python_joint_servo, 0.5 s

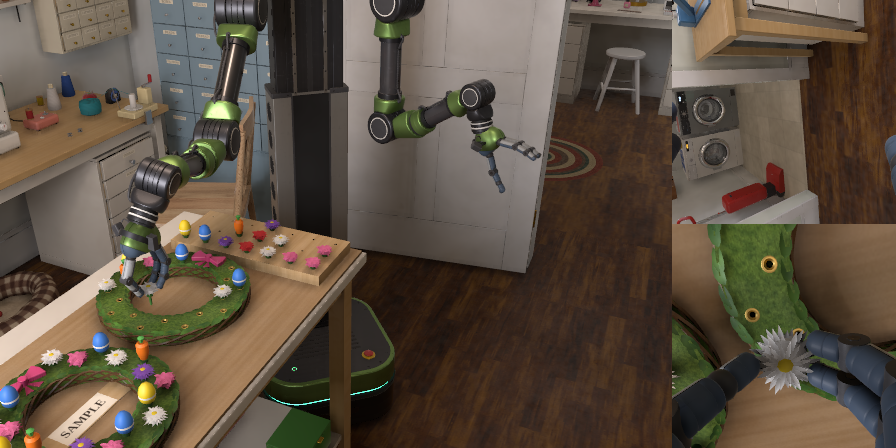R joints 28 38 66 -15 -67 -157, 660 -551 995, 0 1 -100, -65 76 1, 29, tips 0 -24 145, 12 22 147, -12 22 147. L joints 30 -8 132 0 -108 0, 459 437 1048, 72 41 -56, -49 -28 -83, 126, tips 0 75 145, 12 -74 147, -12 -74 147. Torso joints 706. Base. Camera 1951 -511 1795, -85 25 -47, 28 96 0
right.servo_j([0.482, 0.655, 1.160, -0.255, -1.168, -2.742])
right.gripper.move(0.029)
right.move_thumb(0.000, -0.024, 0.145)
right.move_index(0.012, 0.022, 0.147)
right.move_middle(-0.012, 0.022, 0.147)
left.servo_j([0.524, -0.140, 2.307, 0.002, -1.891, 0.001])
left.gripper.move(0.126)
left.move_thumb(0.000, 0.075, 0.145)
left.move_index(0.012, -0.074, 0.147)
left.move_middle(-0.012, -0.074, 0.147)
torso.move(0.706)
base.move(0.000, 0.000, 0.000)

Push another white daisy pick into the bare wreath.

right.servo_j([0.508, 0.745, 0.940, -0.271, -1.029, -2.716])
right.gripper.move(0.014)
right.move_thumb(0.000, -0.012, 0.141)
right.move_index(0.012, 0.012, 0.144)
right.move_middle(-0.012, 0.013, 0.144)
left.servo_j([0.524, -0.141, 2.308, 0.002, -1.891, 0.002])
